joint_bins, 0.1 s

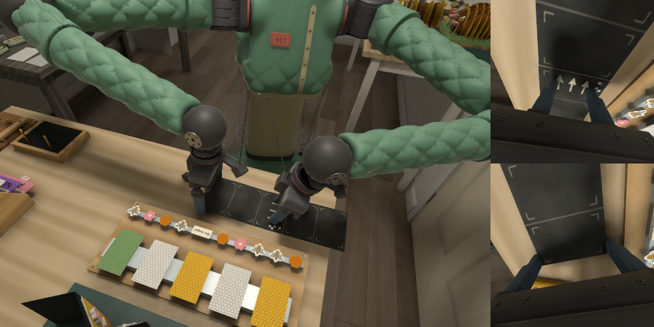R joints 109 52 -115 120 -85 77 -10, 664 -236 14, -1 -2 -100, 96 -26 -1, 107. L joints 85 29 -86 105 96 -75 -32, 714 -69 17, -10 -33 -94, 96 -28 0, 50. Torso joints 544. Camera 1097 -152 585, -68 0 -73, -2 100 3

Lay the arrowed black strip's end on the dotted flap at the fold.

127 128 128 128 128 128 128 225 128 128 128 128 128 128 128 116 128
